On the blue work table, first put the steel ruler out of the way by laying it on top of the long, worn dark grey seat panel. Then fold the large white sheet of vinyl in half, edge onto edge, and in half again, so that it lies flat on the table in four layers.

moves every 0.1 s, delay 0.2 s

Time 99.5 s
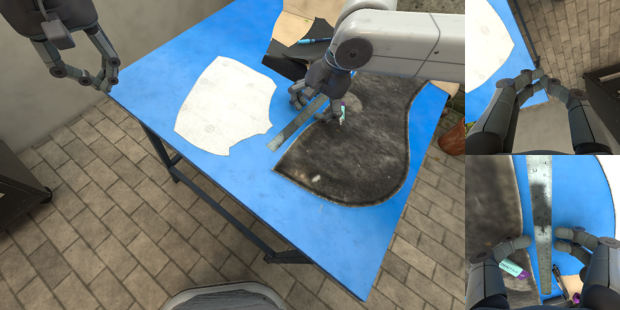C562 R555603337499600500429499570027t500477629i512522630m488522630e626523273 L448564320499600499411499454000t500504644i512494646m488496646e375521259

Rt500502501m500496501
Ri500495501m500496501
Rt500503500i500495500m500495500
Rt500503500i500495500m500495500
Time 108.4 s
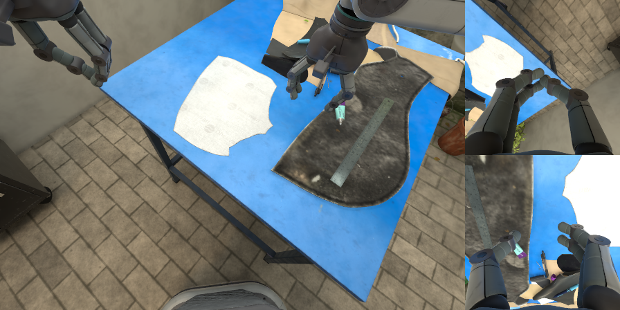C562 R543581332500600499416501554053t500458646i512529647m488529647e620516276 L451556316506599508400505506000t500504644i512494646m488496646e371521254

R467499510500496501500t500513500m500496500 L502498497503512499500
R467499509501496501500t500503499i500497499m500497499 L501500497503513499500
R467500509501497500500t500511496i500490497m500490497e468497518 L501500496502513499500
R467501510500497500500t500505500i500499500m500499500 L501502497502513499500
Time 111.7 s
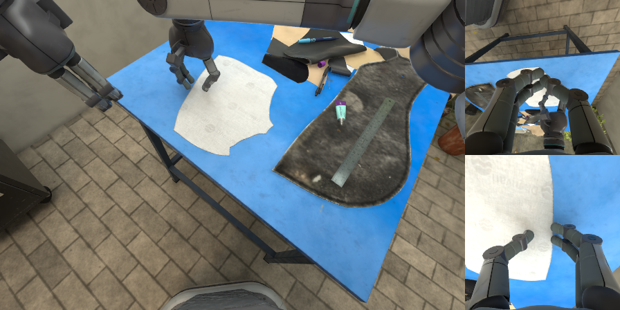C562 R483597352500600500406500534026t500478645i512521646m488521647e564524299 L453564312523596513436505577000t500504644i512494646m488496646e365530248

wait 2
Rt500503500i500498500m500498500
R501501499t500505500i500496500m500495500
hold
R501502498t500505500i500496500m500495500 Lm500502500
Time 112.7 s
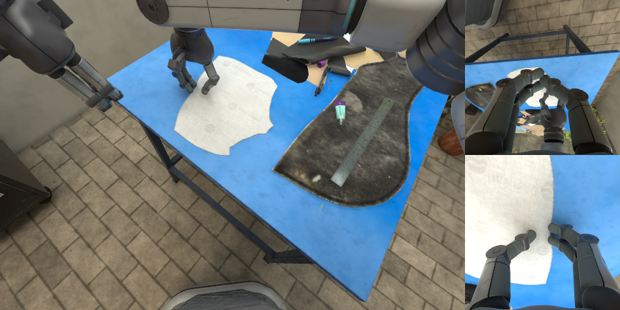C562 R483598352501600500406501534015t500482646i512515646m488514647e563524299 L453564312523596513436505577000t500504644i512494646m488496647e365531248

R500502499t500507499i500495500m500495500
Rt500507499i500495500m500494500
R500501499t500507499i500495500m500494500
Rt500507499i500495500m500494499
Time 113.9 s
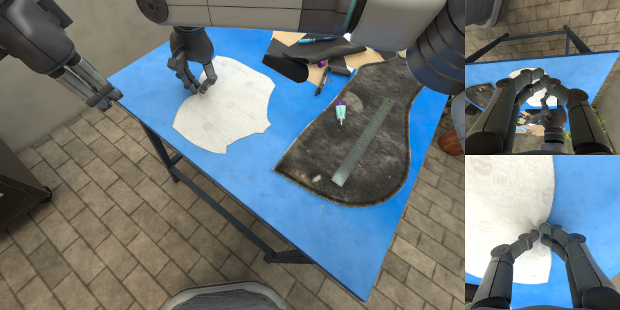C562 R483598352500600500406500534000t500487646i512503646m488503646e564524299 L453564312523596513436505577000t500504644i512494646m488496646e365530248

hold
hold
Rt500514494i500492496m500490496
Rt500519491i500489494m500487494
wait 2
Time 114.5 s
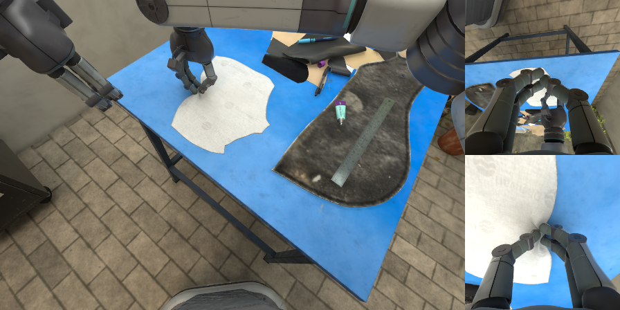C562 R483598352500600500406500534000t500489646i512503646m488503646e564524299 L453564312523596513436505577000t500504644i512494646m488496646e365530248

Rm500486494
hold
R502496498500500502500 L505499502
R504486497501500505500 L511501507
R510475496503501508500i500489495 L519502512e514497520
R518467494505501512500 L525503516500500501500e520494526
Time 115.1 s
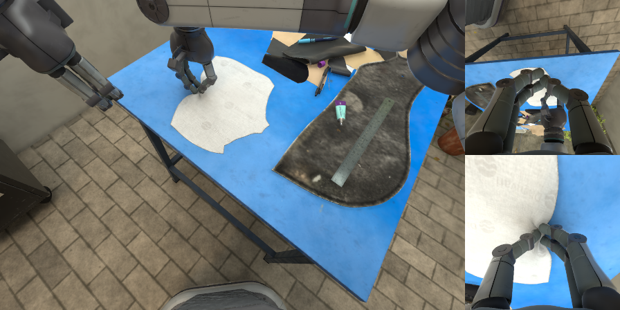C562 R483597351498600500406498534000t500489646i512502645m488502647e567524299 L455564313523596513436505577000t500504644i512494646m488496646e367530250

R525466491505501514500 L525502516
R532472488505501514500 L520502512
R536480485505501514500e562501481 L512502508500500500500
R540489484505500515500e563507476
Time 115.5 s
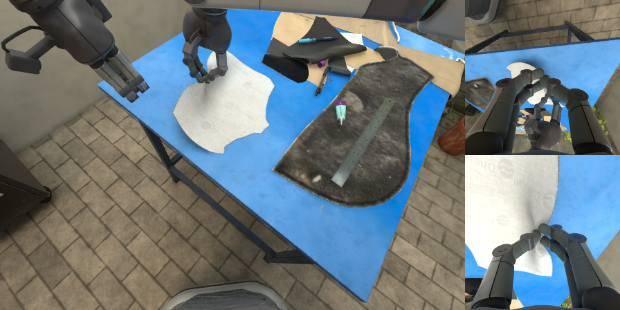C562 R491584349481598508408479534000t500489646i512502646m488502647e590519294 L464566320522597513436504577000t500504644i512494646m488496646e373528259

R542500484504500515500e561517473
R540511485504500515500e556523470
R534520487505501515500
R527527490505501514500
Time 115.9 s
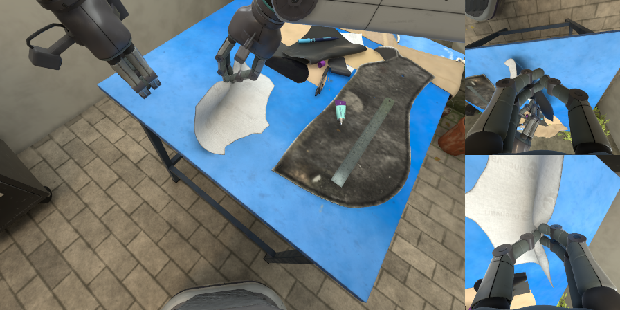C562 R510582342457589516417454532000t500489646i512502646m488502647e617525281 L466567321522597513436504577000t500504644i512494646m488496646e374529261

R518527493504500512500
R510522495503500509500
R504512497502500506500
R501504498
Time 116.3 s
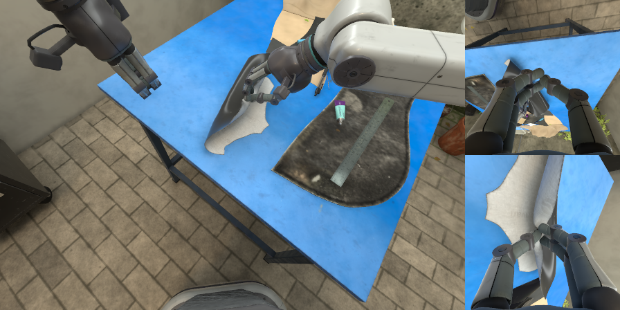C562 R517592339443579522427439529000t500489646i512502645m488502647e630535270 L466567321522597513436504577000t500504644i512494646m488496646e374529261

R499500499
hold
hold
R500499499
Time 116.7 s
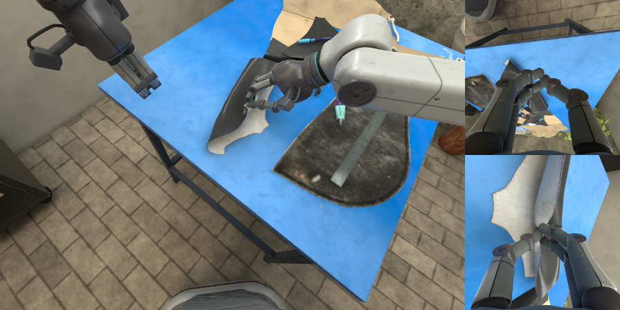C562 R518595339440577523429436528000t500489646i512502645m488502646e631536269 L466567321522597513436504577000t500504644i512494646m488496646e374529261

hold
R499499499 L499499499
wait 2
R500499499
hold
L501499500
L507501507499500501500
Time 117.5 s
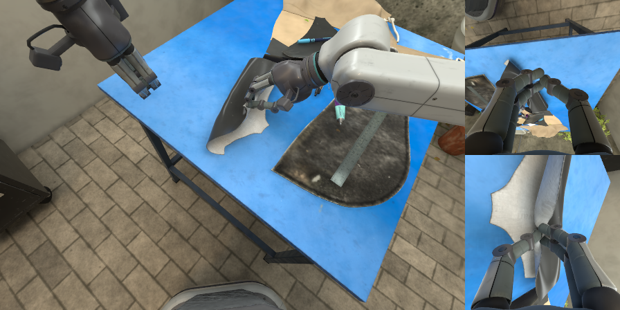C562 R518595339440577523429436528000t500489646i512502645m488502646e631537269 L466567321522597513436504577000t500504644i512494646m488496646e374529260

L514504516498500502500
L522507526498500504500
L528508533498500505500
L532509536497500505500e549496535
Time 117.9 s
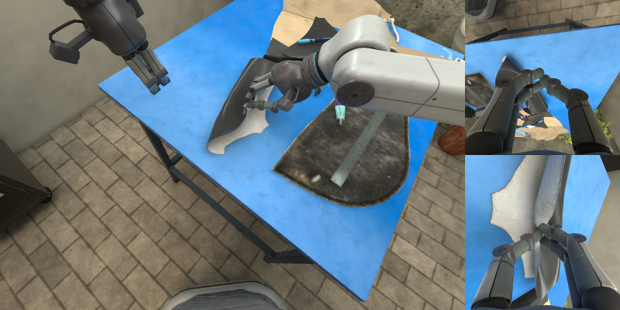C562 R518595339440577523429436528000t500489646i512502645m488502646e631537269 L471569328519598510436504577000t500504644i512495646m488496646e382528268

L532510537497500505500
L531510537498500506500
L531510536498500506500
L531510536498500505500
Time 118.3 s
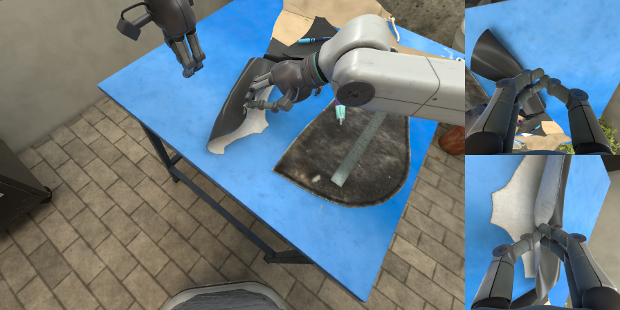C562 R518595338440577523429436528000t500489646i512502645m488502646e631536269 L485574345510599505436503577000t500504644i512495646m488496646e404527281

L531510536498500505500
R499499499 L531510531498500504500
L533511524499500504500e574506504
L532517510500500503500e558509499
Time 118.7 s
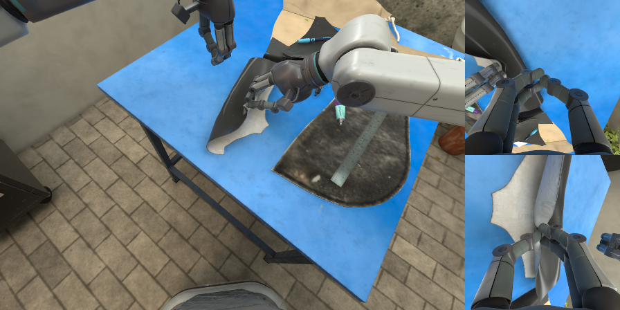C562 R518595338440577523429436528000t500489646i512502645m488502646e631536269 L499579360503600500436502577000t500504644i512495646m488496646e432529288

L529523496e535514499
L518530493e516518500
L506531496e507518501
L500528498e504517501
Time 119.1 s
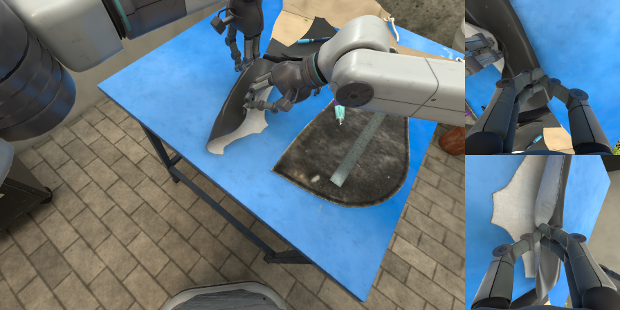C562 R517595338440577523429436528000t500489646i512502645m488502646e631537269 L511590362500600499436500577000t500504644i512495646m488496646e448534288

L499520498t500494497i500504498m500506498
L499511498t500487494i500508496m500511495
L498506499t500485492i500510495m500512495
Lt500486493m500512495
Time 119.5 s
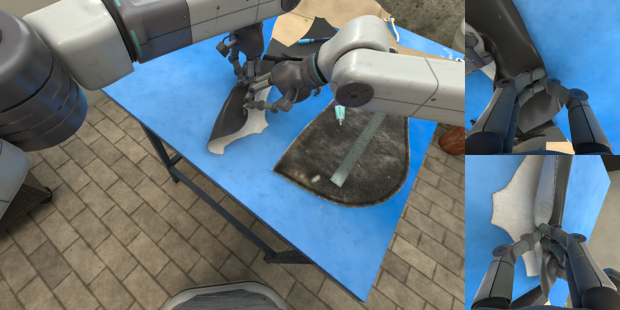C562 R517595339440577523429436528000t500489646i512502645m488502646e631537270 L512598362500600500436500577000t500502644i512496645m488498645e447538289

Li500508496
hold
hold
hold
L498504500
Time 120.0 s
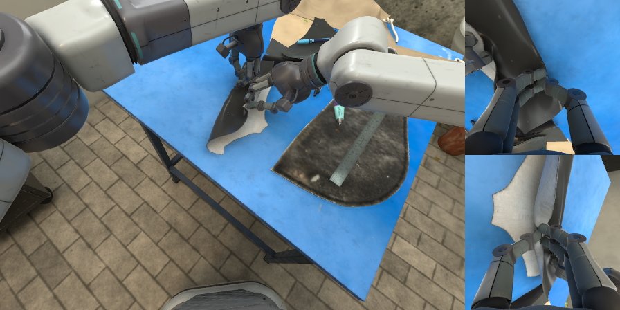C562 R517595339440577523429436528000t500489646i512502645m488502646e631537270 L512598362500600500436500577000t500500643i512497644m488498645e448538289

L497493500
L497478499
L496465492
L493461482e483481500
L488473470e468485500
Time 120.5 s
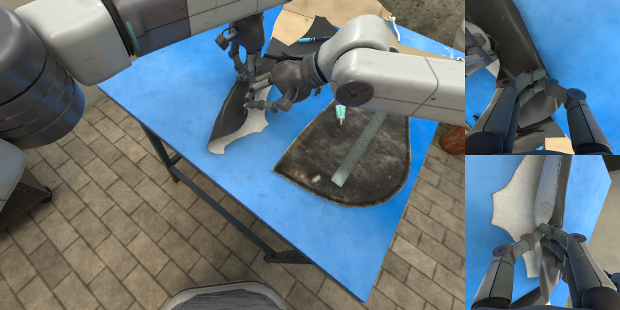C562 R517595338440577523429436528000t500489646i512502645m488502646e631536269 L511590360500600500436500577000t500500643i512497644m488498646e446534288

R499499499 L484490461e458493499
L483498456e456498497
L483500456t500493496i500504498m500507496e460500495
L485506460t500494497i500503499m500507497e467504495
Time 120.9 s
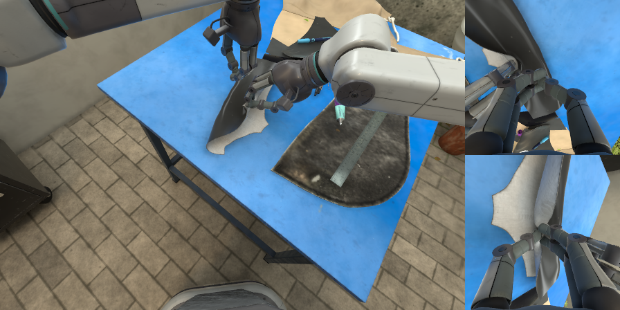C562 R517595338440577523429436528000t500489646i512502645m488502647e631536269 L505584345500600501436500577000t500500643i512497644m488498646e427529287

L487515467t500499499i500499500m500503498e475508495
L492525479t500503501i500496501m500499500e486513498
L497527493e497515501
L499527498t500501500e502516503
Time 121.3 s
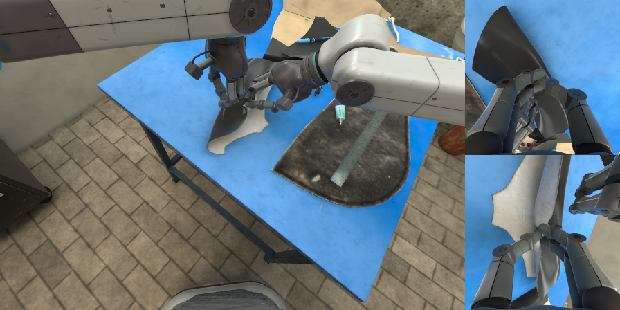C562 R518595339440577523429436528000t500489646i512502645m488502647e631537269 L500592332500600500436500576000t500502644i512495645m488496646e415531286

L500518500t500499499i500499500m500503499e502511502
L499510498t500492496i500505498m500508497
R499498498 L498506498t500487493i500510496m500512495
Lt500487493m500512495
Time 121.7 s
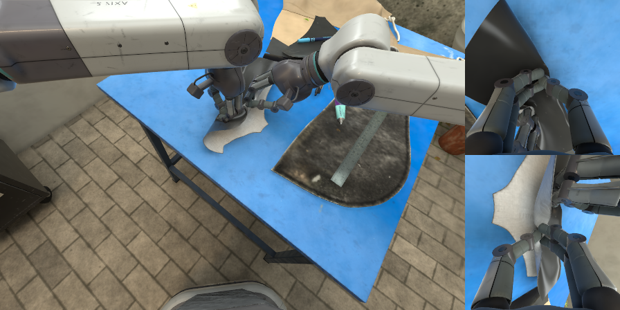C562 R518595339440577523429436528000t500489646i512502645m488502646e631536269 L500598332500600500436500577000t500502643i512495645m488498645e414534286

hold
Lt500488493i500509496
hold
Lt500488494
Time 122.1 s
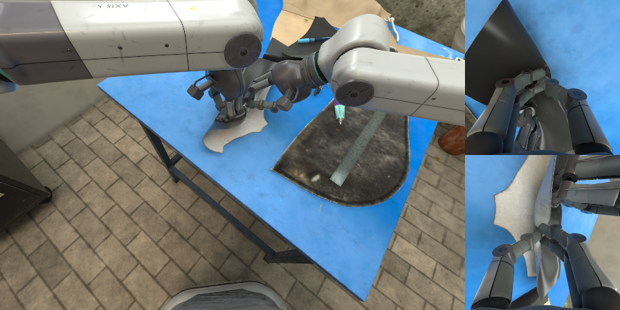C562 R517595339440577523429436528000t500489646i512502645m488502646e631537270 L500598332501600500436500577000t500500643i512496644m488499645e414535286

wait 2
Rt500517492i500491495m500489494
Rt500508495i500500498m500498497
Rt500496499i500512501m500511500
Rt500490500i500517501m500517500
Rt500488501i500517502m500517501
Rt500492501i500509501m500511501
Rt500498500m500504500
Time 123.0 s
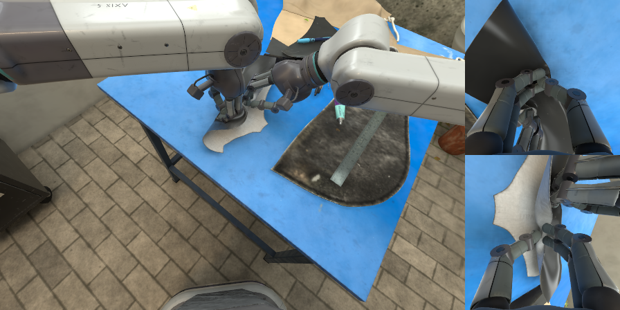C562 R517595339440577523429436528012t500484645i512513646m488513646e631537270 L500598332501600500436500577000t500500643i512496644m488499645e414535286

hold
R503497498t500496500i500505500m500504500
R510494495t500490500i500510500m500510500
R517491493t500485500i500515500m500515500
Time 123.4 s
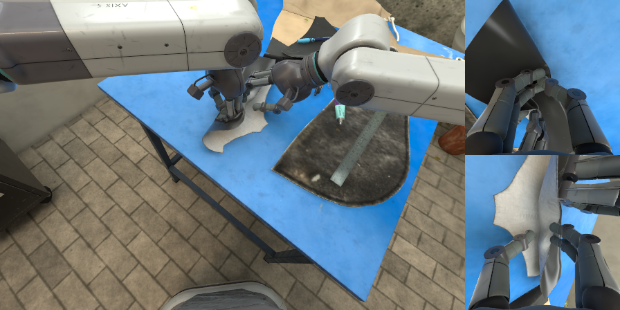C562 R518595339440577523429436528023t500479645i512519647m488520646e631537269 L500598332501600500436500577000t500500643i512496644m488499645e414535286

R522488492t500486500i500515500m500514500e512497483
R520487493500499499500i500510500
R512487497501494497500m500505500
R504488501502490495500
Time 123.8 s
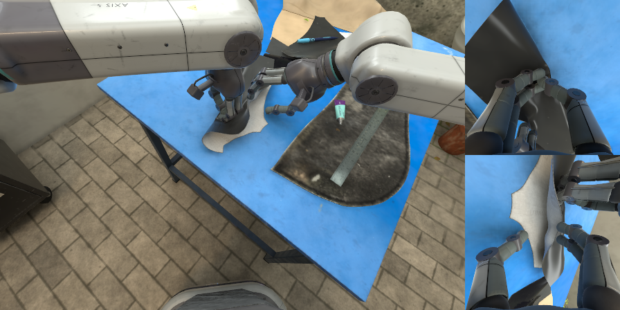C562 R527590335440577523428436528055t500463645i512536647m488535646e636536261 L500598332501600500436500577000t500500643i512496644m488499645e414535286

R499488504503486493500
R497488505503484493500
R495487507503483492500
R494488507503484492500
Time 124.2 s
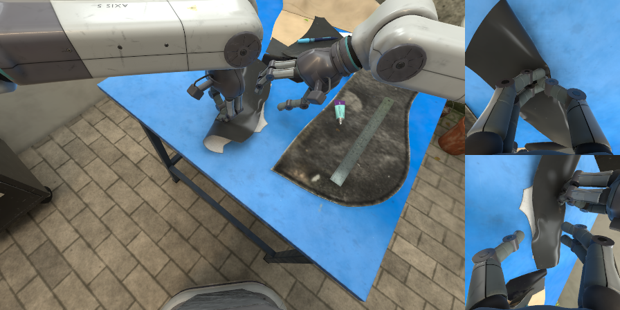C562 R528586336443581516420441513058t500462645i512537647m488537646e634533265 L500598332501600500436500577000t500500643i512496644m488499645e414535286

R492489509504484492500e480488521
R492491510504484492500
R492493510504483492500
R492496509503484492500
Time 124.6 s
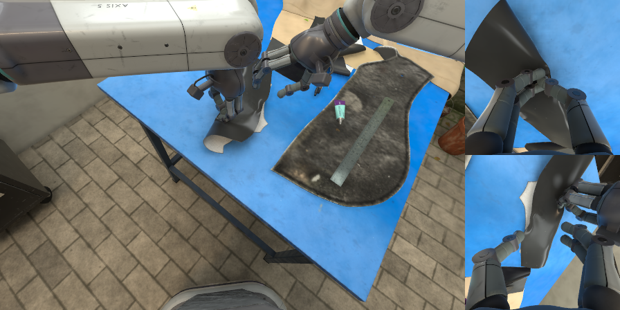C562 R525582341451587506413452486058t500462645i512537647m488537646e626529273 L500598332501600500436500577000t500500643i512496645m488499645e414535286

R492496510504484492500
R491497510504484492500
R491498511503484492500
R491498511503484493500
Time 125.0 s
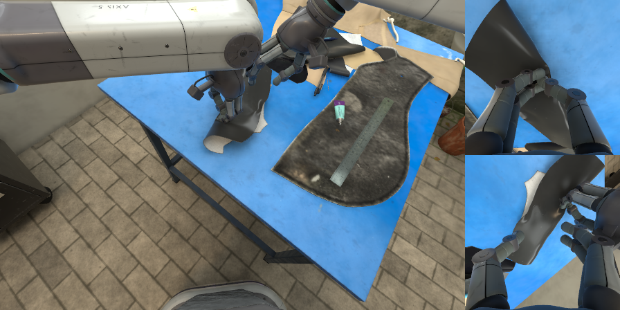C562 R522581345461592499415464462058t500462645i512537647m488537646e617527281 L500598332501600500436500577000t500500643i512496645m488499645e414535286

R491499511504483493500e473493516
R490499511504483492500e472493515
R490498511504484492500
R490499511504484492500
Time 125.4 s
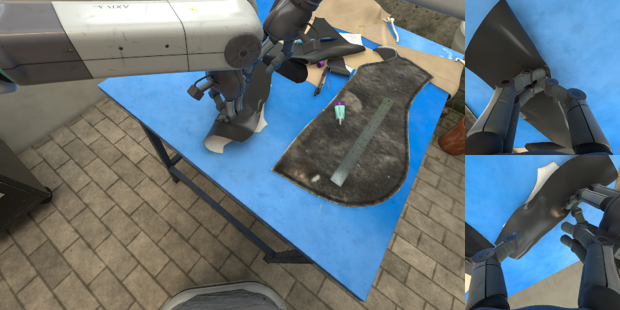C562 R519581350471596496423474442058t500462645i512537647m488537646e607524288 L500598332501600500436500577000t500500643i512496645m488499645e414535286

R491498511504484492500
R491498511504484492500
R490499511504484492500
R490499511504484492500
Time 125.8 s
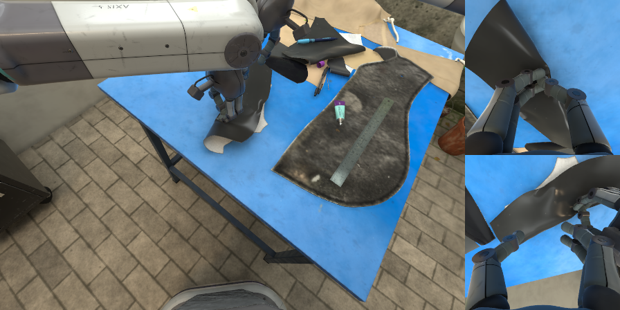C562 R515580355486599496439488422058t500462645i512537647m488537646e596523293 L501598332501600500436500577000t500500643i512496645m488499645e414535286

R491499510504484493500e473497508
R493499509503486494500
R494499506502490495500
R496498504502494497500
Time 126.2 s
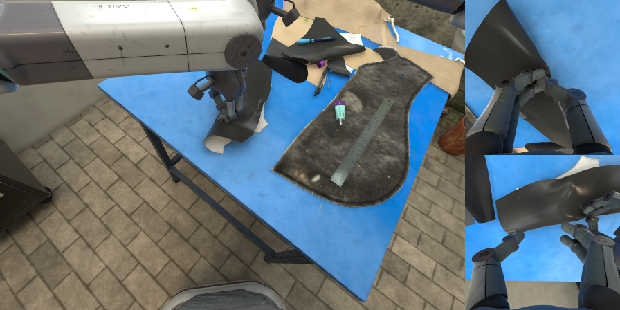C562 R512580360497600498458497409058t500462645i512537647m488537646e586522296 L501598331501600500436500577000t500500643i512496645m488499645e415535286

hold
R500499500 L498505500
hold
hold
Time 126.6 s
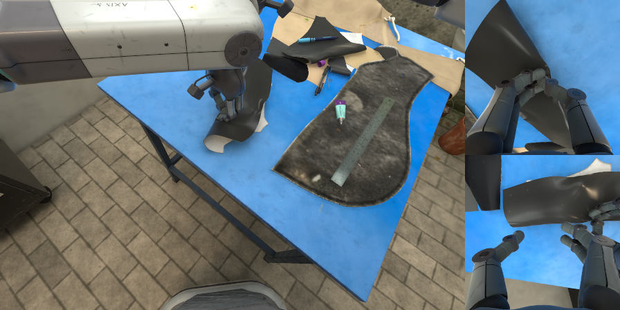C562 R511580361500600500463500407058t500462645i512537647m488537646e583521296 L501598331501600500436500577000t500500643i512496645m488499645e415535286

R500500500501501503500
R500502501502503506500t500506500i500496500m500496500
R500504503503505510500t500502500i500498500m500498500
R500505504503506513500t500505500i500496500m500496500
R501505504504507515500t500499500i500499500m500499500
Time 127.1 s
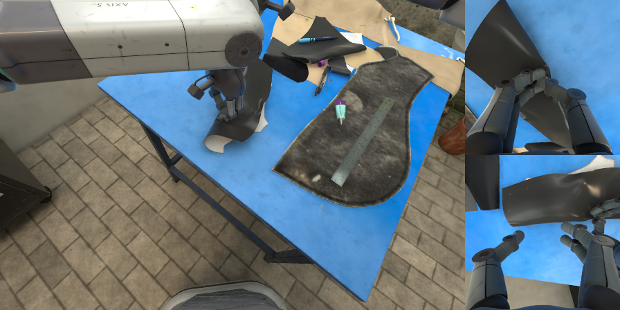C562 R511581362491600503460499409053t500465646i512535647m488535647e588523295 L501598332501600500436500577000t500500643i512496645m488499645e415535286

R501506503504507514500t500499500
R501512503503506512500t500499500e518512495
R500519503502504509500
R500526502501502505500
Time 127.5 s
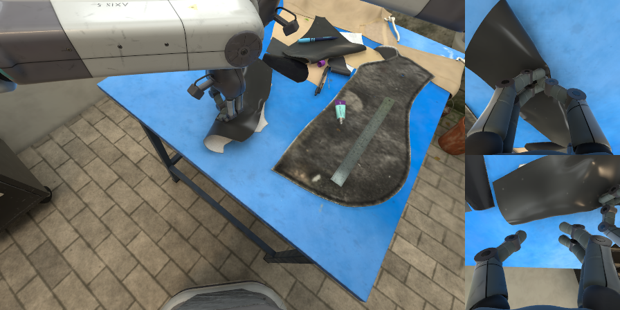C562 R511584364474596509452495412052t500465645i512534647m488534647e599528293 L501598332501600500436500577000t500500643i512496645m488499645e414534286

R499529500
R499525500
R500518499 L497502499
R500509499e496502502 L497490496500500500500
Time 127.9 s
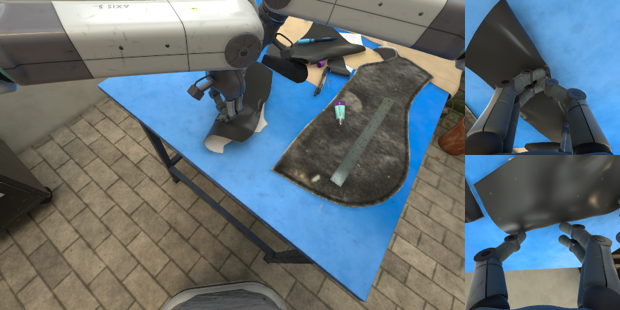C562 R511597365468594511450493414052t500465645i512534647m488534647e601535293 L501598332501600500436500577000t500500643i512496644m488499645e415535286

R500507498e496501502 L497476491
L491469483m500511495
R500507498t500498500 L486477476
Rt500498501 L489501482
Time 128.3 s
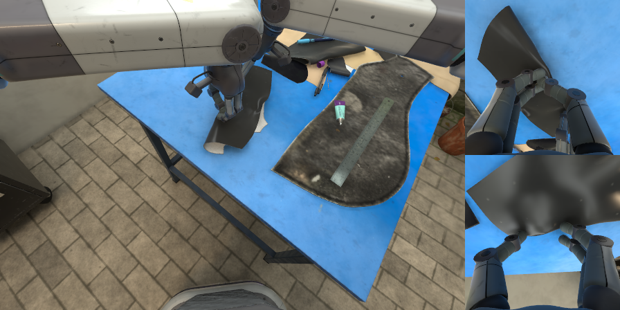C562 R511597365468594512450494414052t500466645i512535646m488534647e601534293 L499590328501600500436500577000t500500643i512496645m488499645e411531285

Ri500499501 L495524492e496511500
Ri500499501 L499531498t500493496i500506498m500507496e501513502
L500522500t500490495i500507497m500509496
L499510499t500488493i500509496m500511494
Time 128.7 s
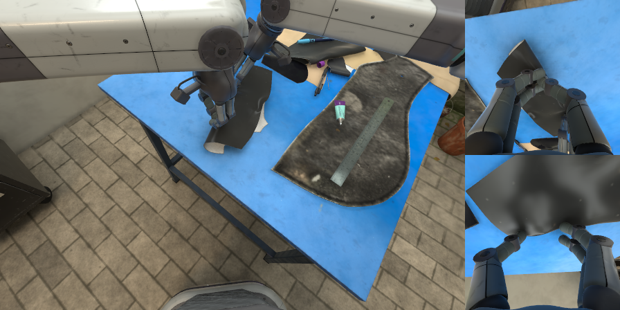C562 R511598366468594512450494414052t500465645i512535646m488534647e601534293 L496595323500600500436500577000t500500643i512496645m488499646e407534284

Lm500510495
Rt500498501 L499505499
L499502499
L498487499
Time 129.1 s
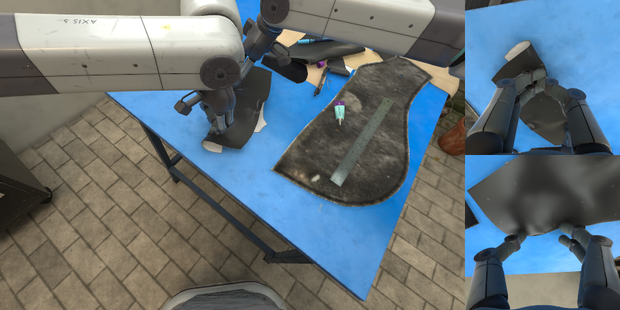C562 R511598366468594512450494414052t500465645i512535646m488534647e601534293 L496598323501600501436500577000t500500643i512497644m488500644e407535284

Rt500497501 L498471497
L494468486
Ri500498501 L490479476e485489492
L491505480
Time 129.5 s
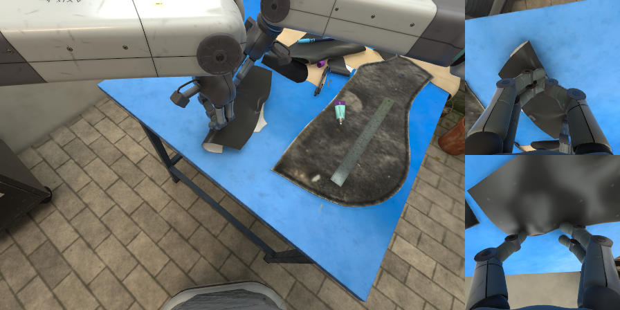C562 R511597365468594512450494414052t500465646i512535647m488534647e601534293 L494589319501600500436500577000t500499643i512497645m488500645e405531283

L495526490
Rt500497500 L499530497t500493496i500506497m500506497
L500521500t500488494i500508496m500510496
L500511499m500510495
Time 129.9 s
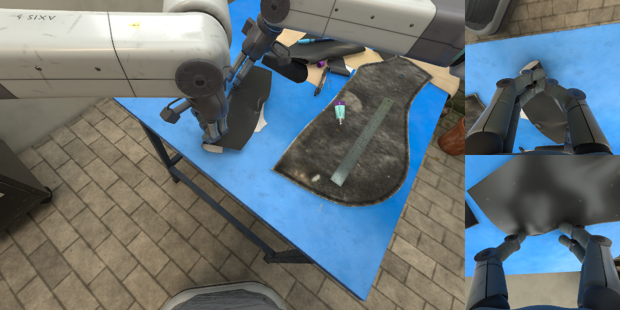C562 R511597365468594512450494414052t500465646i512534647m488534647e601534293 L492598315501600500436500577000t500500643i512497645m488500645e401534281

Ri500499500
Lt500488493m500509496
hold
hold
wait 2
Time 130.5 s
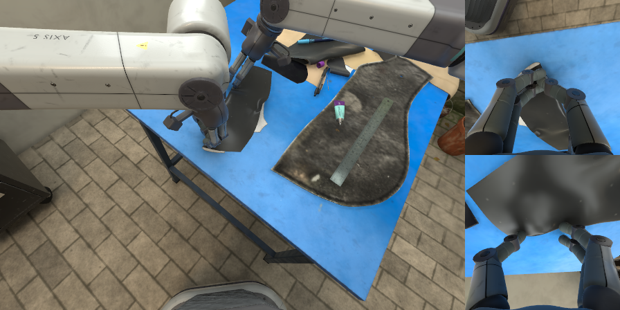C562 R511598366468594512450494414053t500465646i512534647m488534647e601534293 L492598315501600501436500577000t500499643i512497644m488501644e401535282

hold
hold
hold
Ri500500501
hold
Rt500498501
hold
hold
hold
Rt500497501
hold
hold
hold
hold
hold
hold
hold
hold
hold
hold
hold
hold
hold
Ri500500501
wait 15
Rt500496500i500501500
hold
hold
hold
hold
Rt500497501
Ri500501501
hold
hold
R500505499 L499502500
R500494499500500500500 L499491499
R500480498t500501501i500498501m500497500 L499478498500500500500e501488499
R499463495t500508500i500495500m500495500 L496462496i500509496m500510495e497481496
